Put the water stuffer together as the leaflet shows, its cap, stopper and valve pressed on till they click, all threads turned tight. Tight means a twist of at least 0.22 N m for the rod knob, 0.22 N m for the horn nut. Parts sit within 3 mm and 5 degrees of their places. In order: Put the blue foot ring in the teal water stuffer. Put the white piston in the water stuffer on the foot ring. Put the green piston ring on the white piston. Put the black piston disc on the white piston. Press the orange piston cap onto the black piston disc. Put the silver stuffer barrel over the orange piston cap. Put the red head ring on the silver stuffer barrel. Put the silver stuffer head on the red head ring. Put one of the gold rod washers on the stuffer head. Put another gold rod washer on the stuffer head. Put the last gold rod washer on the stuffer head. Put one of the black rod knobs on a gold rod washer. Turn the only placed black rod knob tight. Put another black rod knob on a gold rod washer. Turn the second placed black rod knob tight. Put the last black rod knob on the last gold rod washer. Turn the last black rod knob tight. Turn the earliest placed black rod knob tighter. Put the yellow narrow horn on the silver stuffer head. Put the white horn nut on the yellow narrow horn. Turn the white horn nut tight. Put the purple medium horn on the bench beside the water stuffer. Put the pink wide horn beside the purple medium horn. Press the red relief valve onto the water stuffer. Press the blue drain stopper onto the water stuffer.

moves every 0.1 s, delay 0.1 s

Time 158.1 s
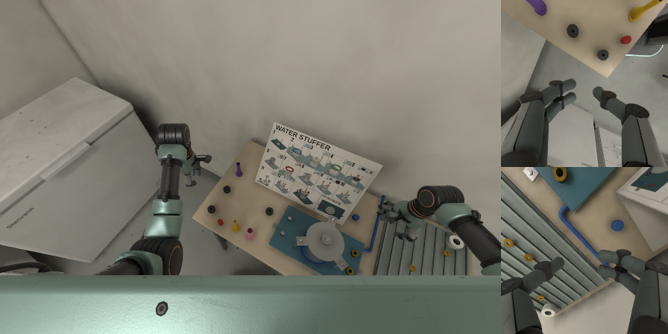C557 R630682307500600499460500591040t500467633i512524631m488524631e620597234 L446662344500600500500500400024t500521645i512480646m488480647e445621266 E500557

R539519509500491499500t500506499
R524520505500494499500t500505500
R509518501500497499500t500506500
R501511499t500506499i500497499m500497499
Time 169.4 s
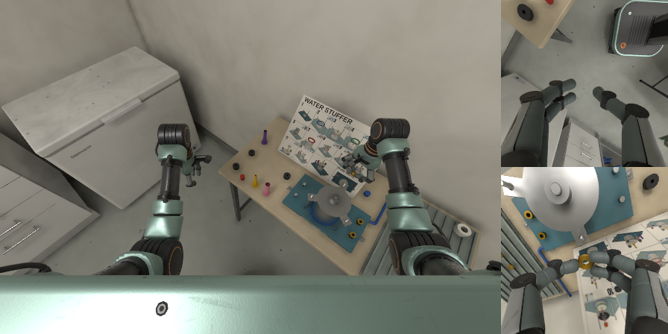C557 R594661346500600499450501587013t500484629i512514630m488515631e589613268 L446662343500600500500500400024t500521645i512480646m488480647e446621265 E500557

R502512498
R501511498
R500510499
R500509499
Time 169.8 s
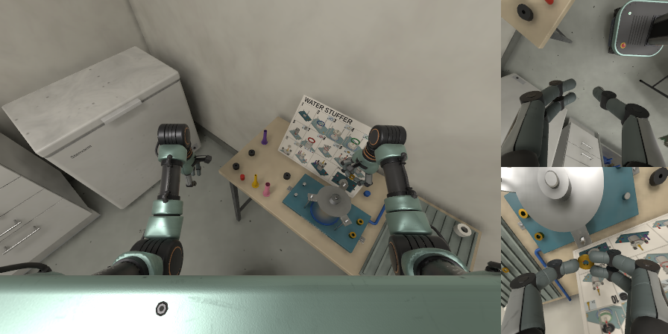C557 R595666346500600500450500587013t500484629i512514630m488515631e588614267 L446662344500600500500500400024t500521645i512480646m488480647e446621266 E500557

R499506499
R499503498
R499501498
R500501499
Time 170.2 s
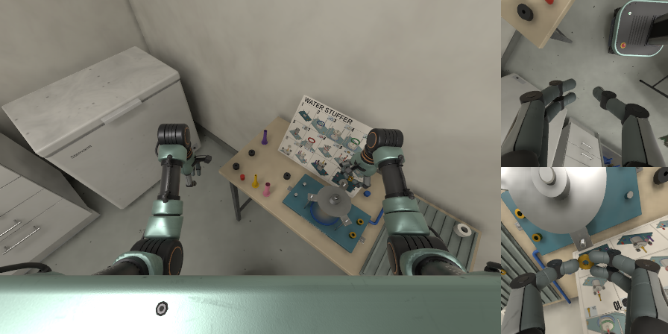C557 R596669346500600500450500587013t500484629i512514630m488515631e588615267 L446662344500600500500500400024t500521645i512480646m488480647e446621266 E500557

hold
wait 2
R499499499
hold
R497499497500500499500
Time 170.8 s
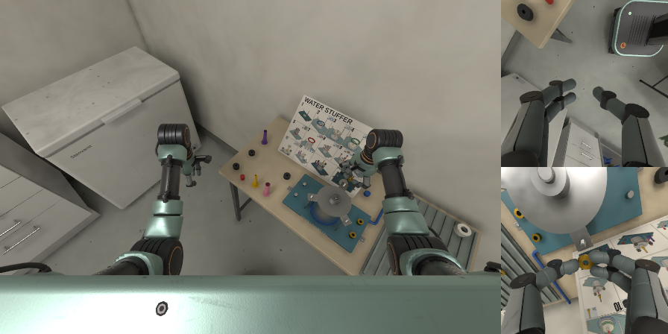C557 R596670346500600500450500587013t500484629i512514630m488515631e588615267 L446662344500600500500500400024t500521645i512480646m488480647e446621266 E500557

R495499496500500497500
R494499496499500496500
R494499495499500497500
R494498496500500497500
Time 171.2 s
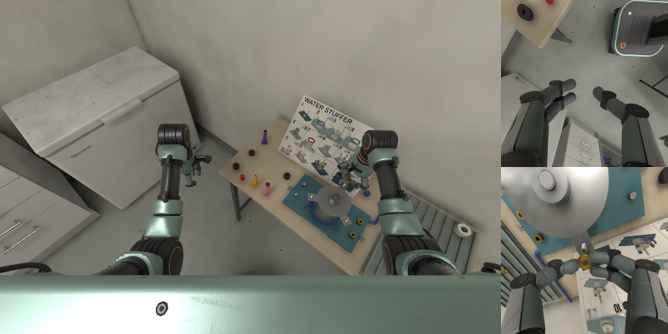C557 R594670345504600499450503587013t500484629i512514630m488515631e585616266 L446662344500600500500500400024t500521645i512480646m488480647e446621266 E500557

R495500495500500496500
R495500495499500497500
R495500496499500497500
R497502498
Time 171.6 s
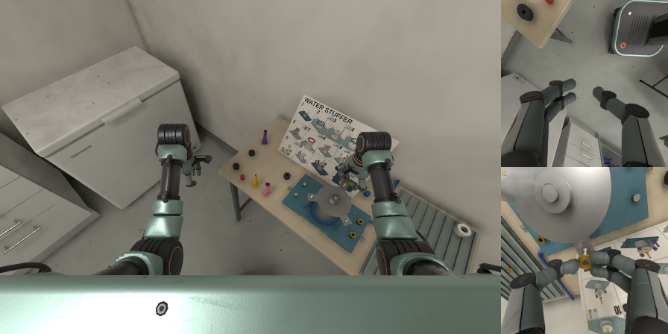C557 R592670343509600498451506587013t500484629i512514630m488515631e583617265 L446662344500600500500500400024t500521645i512480646m488480647e446621266 E500557

R499504498
R499505499
R499505499
R500504499
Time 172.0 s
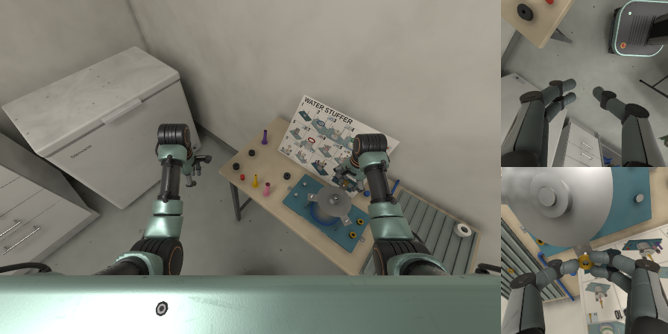C557 R592672343510599498451507587013t500484629i512514630m488515631e581618265 L446662344500600500500500400024t500521645i512480646m488480647e446621266 E500557

R500504499
R499505499
R499505499
R500504499
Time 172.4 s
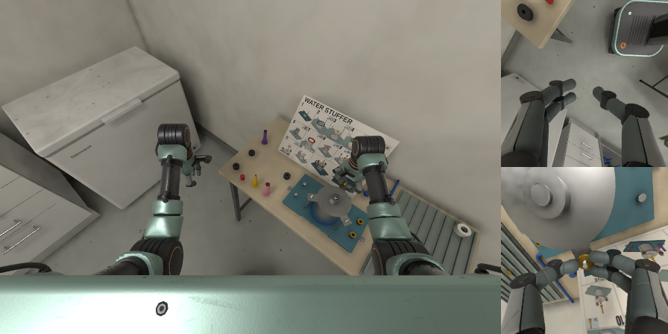C557 R592675343510600498451507587013t500484629i512514630m488515631e581618265 L446662344500600500500500400024t500521645i512480646m488480647e446621266 E500557

R500503499
R499502499
R499501499
hold
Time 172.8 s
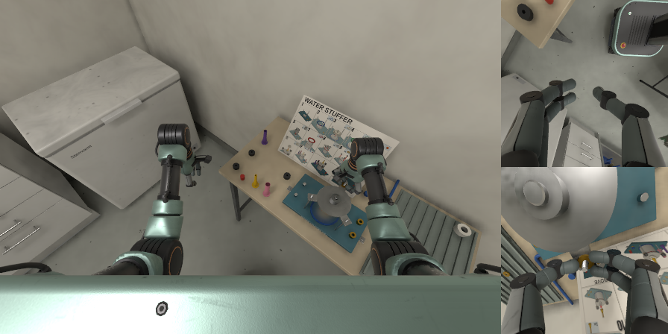C557 R592677343510600498451506587013t500484629i512514630m488515631e580618265 L446662344500600500500500400024t500521645i512480646m488480647e446621266 E500557

hold
Rt500502498m500499500
R500498499t500501500i500499500m500499500
Rt500499500i500501500m500501500
R500495499t500497500i500503500m500503500
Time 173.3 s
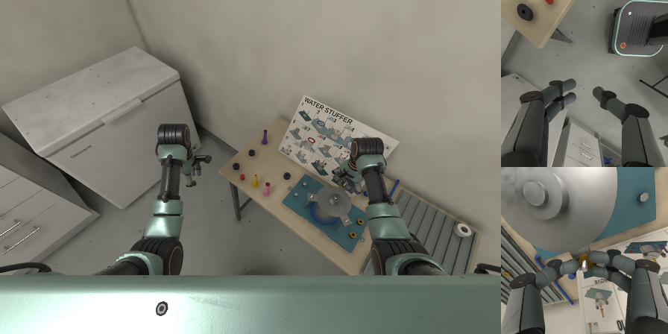C557 R592676343510600498451506587013t500484629i512514630m488515631e580618265 L446662344500600500500500400024t500521645i512480646m488480647e446621266 E500557

R501482497500501501500t500496500i500504500m500504500
R504471494501503502500t500496500i500504500m500505500
R515475483502509502500i500503501
R526486471501515503500t500498501i500503501
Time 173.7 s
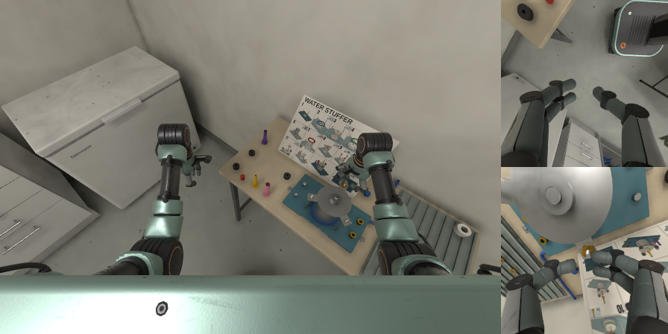C557 R593668342508600499454504589021t500480629i512518630m488519631e584618263 L446662343500600500500500400024t500521645i512480646m488480647e446621265 E500557

R532500465501519503500 L500499498
R533512465501520502500
R533517465501520501500
R532517465501520501500
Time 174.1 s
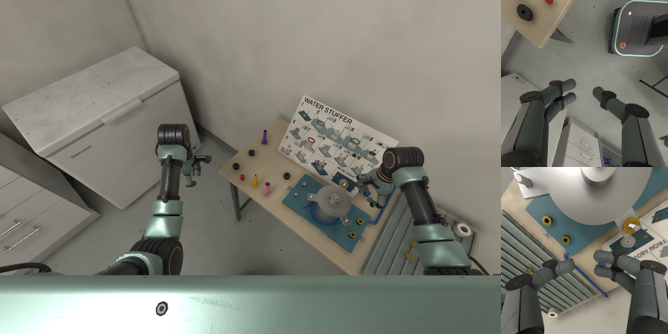C557 R609671325504600499484502599024t500479630i512520631m488520631e604611246 L446662344500600500500500400024t500521645i512480646m488480647e445621266 E500557

R532516465500520501500
R533516464500520501500
R533517464501520500500
R533517463501520500500
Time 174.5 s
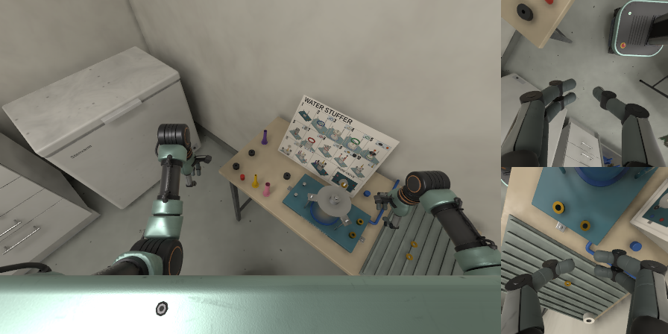C557 R622678312503600498511501599024t500478630i512520631m488520631e614603237 L446662344500600500500500400024t500521645i512480646m488480647e445621266 E500557

R533516464501520501500
R532516465501519501500
R532516465501519501500
R531516466500519501500
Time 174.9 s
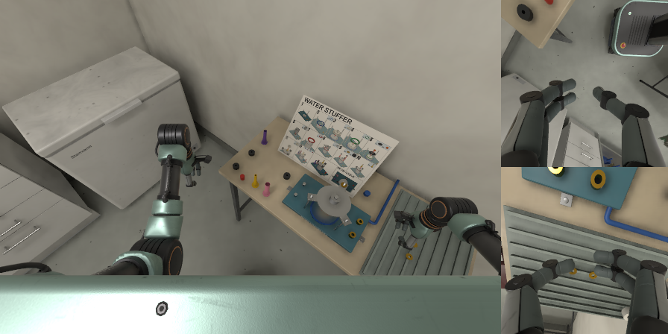C557 R636686297501600499540500592024t500478630i512520631m488520631e623592228 L446662344500600500500500400024t500521645i512480646m488480647e445621266 E500557

R527514470500517500500
R523512474501514500500
R517509480501510500500
R511508485500507500500
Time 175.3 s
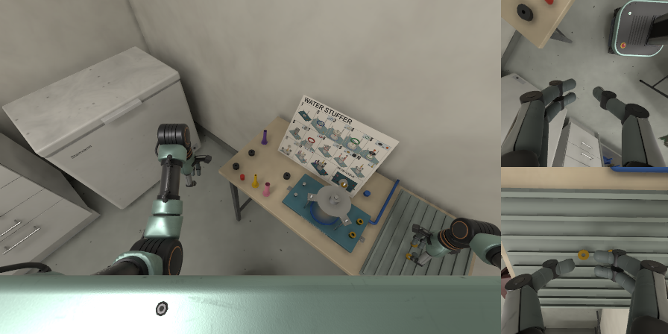C557 R648692285500600500561500579024t500478630i512520631m488520631e626587225 L446662344500600500500500400024t500521645i512480646m488480647e445621266 E500557

R506509492500504500500
R501510497
R499508499
R498505499
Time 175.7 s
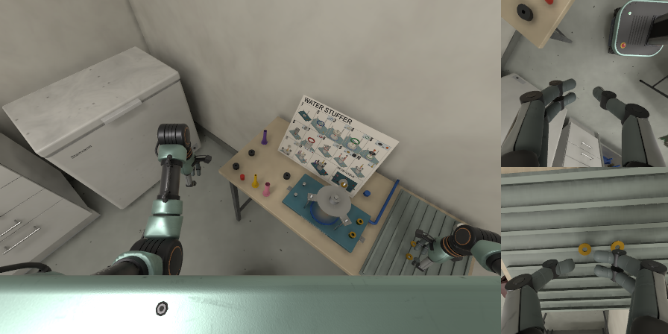C557 R651697282500600500565500576024t500478630i512520631m488520631e624589225 L446662344500600500500500400024t500521645i512480646m488480647e445621266 E500557

R499502499
R499500499
R499500499
hold
